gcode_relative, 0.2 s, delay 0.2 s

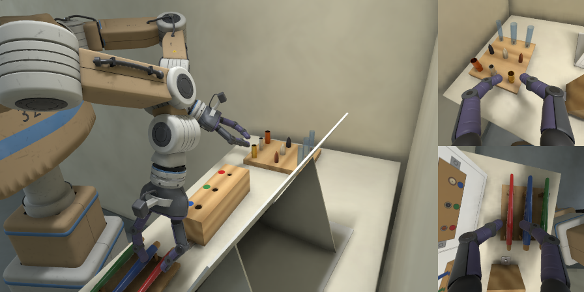R 388 -250 60, -22 -30 -93, -94 32 12, 29, tips 0 -23 146, 0 23 147. L 533 191 77, 82 1 -57, 1 -100 0, 30, tips 0 24 146, 0 -23 146. Base. Camera 588 -657 509, -14 87 -47, 99 12 -7

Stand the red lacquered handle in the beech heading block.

T1 G91 G1 X-0.9 Y-0.5 Z-11.1 A-0.1 B0.1 C-0.2 S16.0
T1 M100 (thumb) 0.0 2.5 0.0
T1 M100 (index) 0.0 -2.0 0.0
T2 G91 G1 X0.0 Y0.0 Z0.0 A0.0 B0.0 C0.0 S31.2
